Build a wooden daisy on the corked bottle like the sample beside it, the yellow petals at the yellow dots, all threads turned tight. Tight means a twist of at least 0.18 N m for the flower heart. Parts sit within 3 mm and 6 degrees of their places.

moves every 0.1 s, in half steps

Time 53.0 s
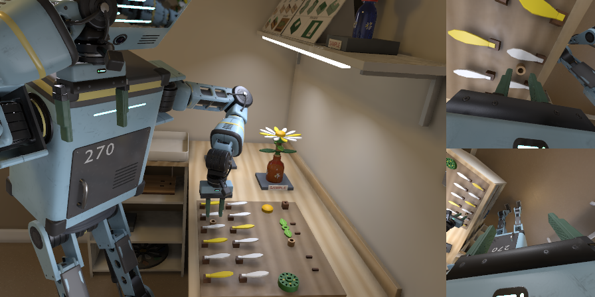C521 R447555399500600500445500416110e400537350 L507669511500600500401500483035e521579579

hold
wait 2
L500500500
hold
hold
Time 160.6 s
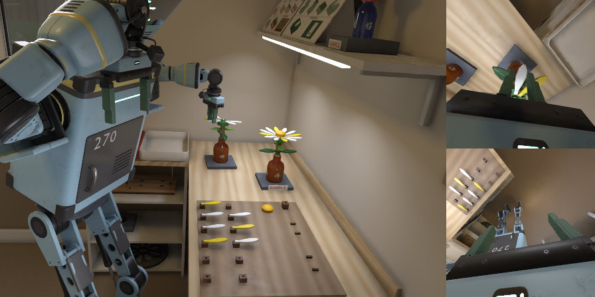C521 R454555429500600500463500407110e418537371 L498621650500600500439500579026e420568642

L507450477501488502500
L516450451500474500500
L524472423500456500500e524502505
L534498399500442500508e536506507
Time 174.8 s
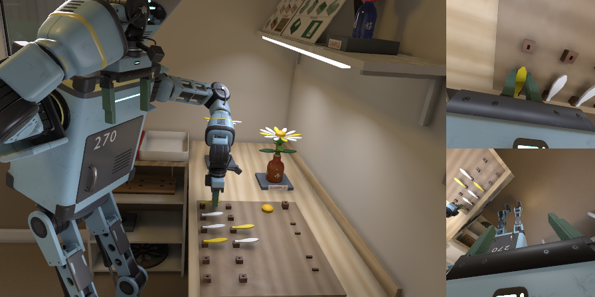C521 R454555429500600500463500407110e418537371 L507675543500600500510500400019e499582610

L500438504500502500500
L501420513500506500500
L502410543500522500500
L502410575500536500500
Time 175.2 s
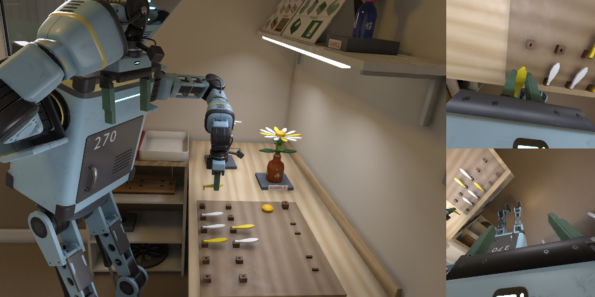C521 R454555429500600500463500407110e418537371 L508657550500600500498500400019e494575618

L505414595498546501500
L504420602499550503500
L504424606501550502500
L506426605501550502500
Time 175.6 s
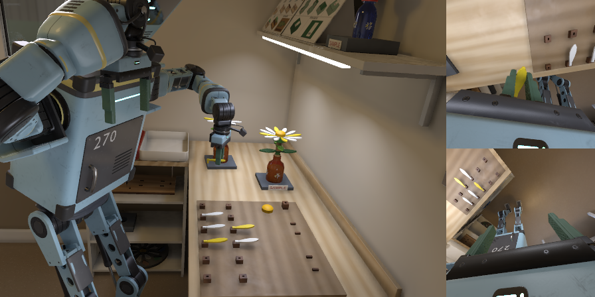C521 R454555429500600500463500407110e418537371 L509639572500600499464499407019e472567635

L504426606500552500500e393496539
L506428610500552500500e402502527
L507432612500552500500e414502520
L506436613501554502500e426504513
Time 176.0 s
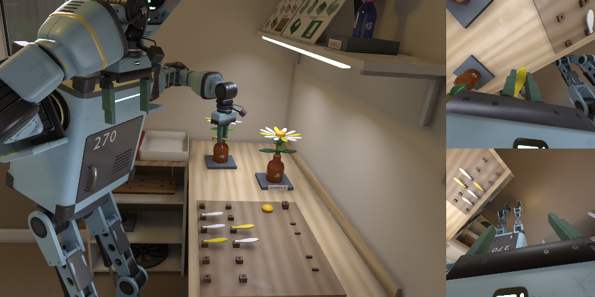C521 R454555429500600500463500407110e418538371 L511623595501600499431499427019e450567642

L507438614500554500500e441504507
L506450617501554502500e454508504
L511446621500554500500e463502503
L507462623501554502500e479500500
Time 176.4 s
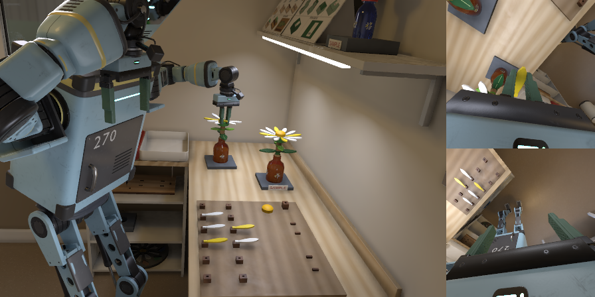C521 R454555429500600500463500407110e418537371 L512612621500600498409499459019e439568643

L507478619502552499500e484500500
L507496607502546499500e491498501
L506520582502534499500e496498500
L503540549503520501500e497500499
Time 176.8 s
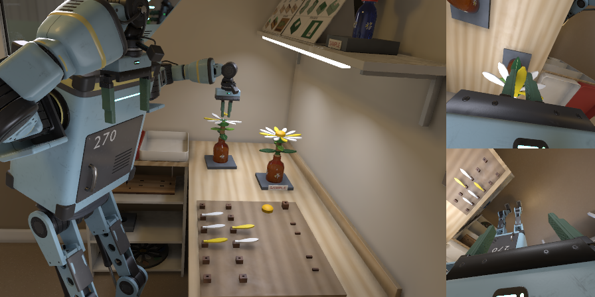C521 R454555429500600500463500407110e418537371 L513612640500600498401500486019e437568643

L503536521503510501500
L501520506
hold
hold
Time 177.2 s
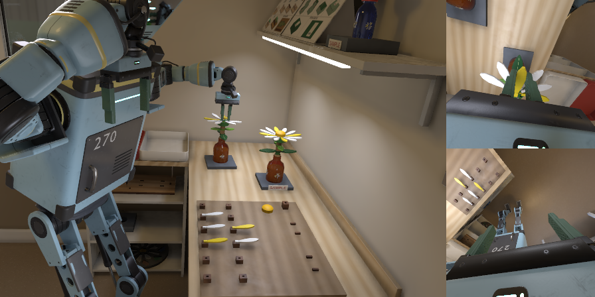C521 R454555429500600500463500407110e418537371 L514617643500600499401500490019e436568643

hold
hold
L502500499
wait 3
L500510500
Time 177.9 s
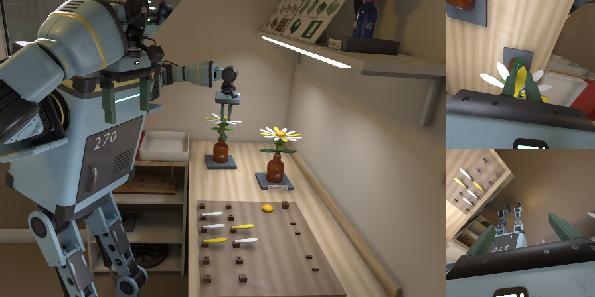C521 R454555429500600500463500407110e418538371 L514617642500600499401500490019e437568643

L500518500
L502518499
L502518496
L501520497
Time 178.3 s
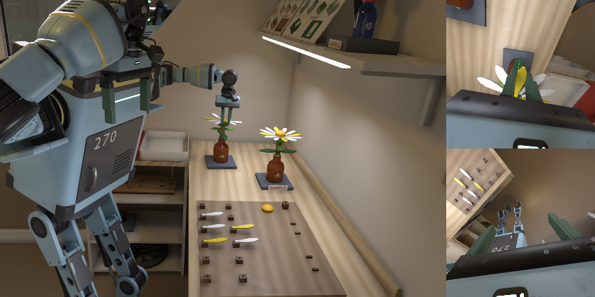C521 R454555429500600500463500407110e418538371 L514621642500600500401500490019e437568643

L500520500
L500516500
L500512500
L500506500
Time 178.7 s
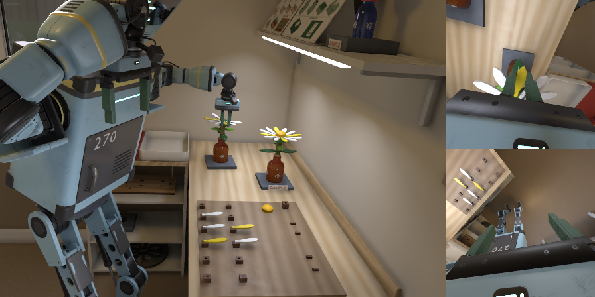C521 R454555429500600500463500407110e418538371 L514624642500600500401500490019e437568643

hold
L500502500499500498500
hold
hold
